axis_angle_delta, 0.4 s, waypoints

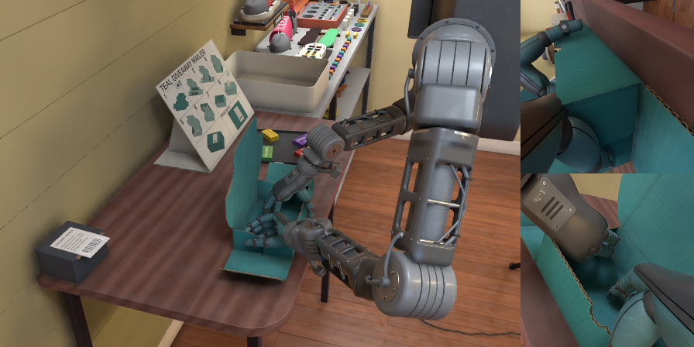R 360 -23 867, -7 -4 -100, 86 51 -8, 90, tips 15 -6 124, 21 99 126, 4 101 125, -12 96 122. L 424 104 876, 88 14 -46, -13 99 5, 0, tips 11 -40 124, 19 -52 125, 4 -52 124, -13 -52 122. Base. Camera 71 1099 1741, 26 -80 -54, -95 -30 -2

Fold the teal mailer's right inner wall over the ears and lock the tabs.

right position: -0.9 -1.2 7.0; rotation: 0.15 0.02 0.99 7.2; gripper: 8.2; thumb: 0.0 0.0 0.1; index: 0.1 -0.6 -0.1; middle: 0.0 -1.0 0.0; ring: 0.0 -0.9 0.0
left position: 0.0 0.3 -0.9; rotation: 0.53 -0.53 0.67 0.8; thumb: 0.6 -2.4 -1.0; index: 0.1 1.3 -0.5; middle: 0.1 0.5 -0.3; ring: 0.1 0.4 -0.2
base: 0.0 0.0 0.0
